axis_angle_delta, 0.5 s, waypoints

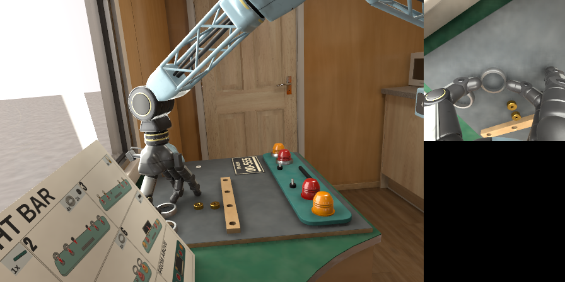R 852 200 25, 0 1 -100, -28 -96 -1, 47, tips 0 -38 162, 30 109 169, 0 33 161, -30 109 169. Base. Camera 550 847 381, 24 -94 -26, -97 -22 -9

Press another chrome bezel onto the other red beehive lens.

position: 0.0 0.0 0.3; rotation: -0.98 -0.10 0.19 0.1; gripper: 3.3; thumb: 0.0 1.8 -0.9; index: 0.0 -0.5 0.3; middle: 0.0 -2.5 -1.1; ring: 0.0 -1.0 0.6
base: 0.0 0.0 0.0
